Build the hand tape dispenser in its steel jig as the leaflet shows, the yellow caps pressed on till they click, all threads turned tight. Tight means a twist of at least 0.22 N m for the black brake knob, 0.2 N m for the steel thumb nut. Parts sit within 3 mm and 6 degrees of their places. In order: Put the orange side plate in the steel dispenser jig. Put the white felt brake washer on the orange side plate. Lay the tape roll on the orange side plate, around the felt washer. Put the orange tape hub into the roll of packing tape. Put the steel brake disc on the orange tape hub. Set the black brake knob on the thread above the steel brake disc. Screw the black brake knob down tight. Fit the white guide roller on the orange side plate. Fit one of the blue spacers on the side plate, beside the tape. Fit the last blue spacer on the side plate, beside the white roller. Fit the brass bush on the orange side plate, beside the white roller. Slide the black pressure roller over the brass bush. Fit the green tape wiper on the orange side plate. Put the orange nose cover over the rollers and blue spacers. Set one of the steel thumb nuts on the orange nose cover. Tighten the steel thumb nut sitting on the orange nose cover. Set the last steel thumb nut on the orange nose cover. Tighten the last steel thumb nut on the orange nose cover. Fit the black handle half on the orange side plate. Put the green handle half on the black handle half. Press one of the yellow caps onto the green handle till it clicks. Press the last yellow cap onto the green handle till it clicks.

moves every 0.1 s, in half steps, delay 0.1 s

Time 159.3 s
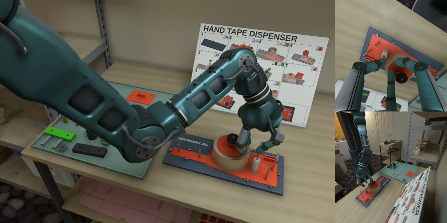C539 R552627372501600500407501538027t500478653i518511653m481511652e483589342

R386494546499472501500
R382500544499470501500
R382500541500470503500
R380502540500468503500
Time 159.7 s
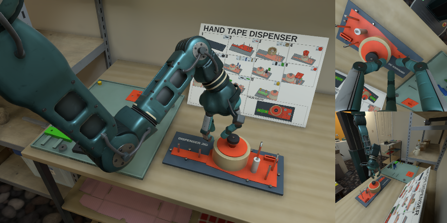C539 R528625381501600500402501519027t500478653i518511653m481511652e469594340

R379502539500466503500
R379502536500464503500
R379502536500462503500
R379500536501460501500
